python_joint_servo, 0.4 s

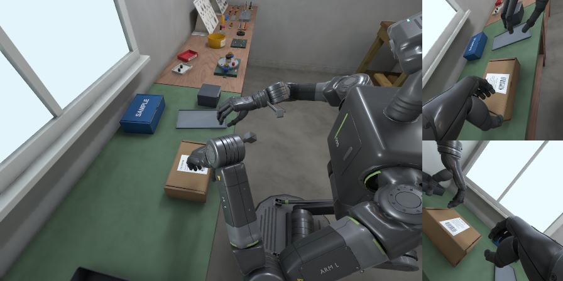R joints 51 42 -44 137 22 -70 46, 479 -84 971, 51 24 -83, 75 35 56, 26, tips 15 26 124, 21 67 126, 4 67 125, -12 68 122, -28 70 109. L joints 65 34 -37 111 62 -99 13, 491 138 947, -4 9 -100, -76 64 9, 52, tips 15 -13 124, 21 -80 125, 4 -81 125, -13 -81 122, -27 -83 109. Torso joints 223. Base. Camera 389 470 1489, 17 -64 -74, -97 -26 0
right.servo_j([0.886, 0.741, -0.772, 2.389, 0.378, -1.217, 0.811])
right.gripper.move(0.026)
right.move_thumb(0.015, 0.026, 0.124)
right.move_index(0.021, 0.067, 0.126)
right.move_middle(0.004, 0.067, 0.125)
right.move_ring(-0.012, 0.068, 0.122)
right.move_little(-0.028, 0.070, 0.109)
left.servo_j([1.132, 0.589, -0.648, 1.935, 1.076, -1.721, 0.227])
left.gripper.move(0.052)
left.move_thumb(0.015, -0.013, 0.124)
left.move_index(0.021, -0.080, 0.125)
left.move_middle(0.004, -0.081, 0.125)
left.move_ring(-0.013, -0.081, 0.122)
left.move_little(-0.027, -0.083, 0.109)
torso.move(0.223)
base.move(0.000, 0.000, 0.000)

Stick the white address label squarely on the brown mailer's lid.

right.servo_j([0.886, 0.740, -0.773, 2.387, 0.378, -1.217, 0.811])
right.move_thumb(0.014, 0.026, 0.124)
left.servo_j([0.861, 0.871, -0.351, 2.159, 1.126, -1.493, 0.281])
left.move_thumb(0.015, -0.014, 0.124)
left.move_index(0.021, -0.081, 0.125)
left.move_middle(0.004, -0.080, 0.126)
left.move_ring(-0.013, -0.080, 0.122)
